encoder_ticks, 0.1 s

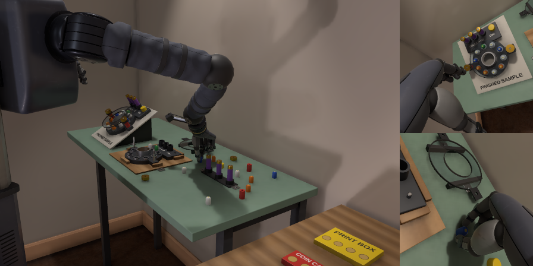R joints 71 43 -111 86 33 -34 72, 589 -221 21, 0 0 -100, 99 17 0, 7, tips 15 32 125, 15 64 125, 7 43 74, -10 40 66, -21 39 59. L joints 40 81 -39 129 63 -65 38, 461 315 273, 1 0 -100, -99 17 -1, 96, tips 15 12 123, 21 -106 124, 4 -106 125, -13 -107 122, -28 -104 102. Torso joints 782. Base. Camera -576 -920 526, 82 49 -29, 52 -86 1
2859,2535,786,3025,2420,1659,2868,7,15,32,125,15,64,125,7,43,74,-10,40,66,-21,39,59,2501,2967,1602,3510,2762,1311,2486,96,15,12,123,21,-106,124,4,-106,125,-13,-107,122,-28,-104,102,782,0,0,2048

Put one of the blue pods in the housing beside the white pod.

2859,2535,786,3025,2420,1659,2868,0,14,36,125,16,60,125,6,43,74,-10,40,66,-21,39,59,2501,2966,1602,3510,2762,1310,2486,96,15,12,123,21,-106,124,4,-106,125,-13,-107,122,-28,-104,102,782,0,0,2048
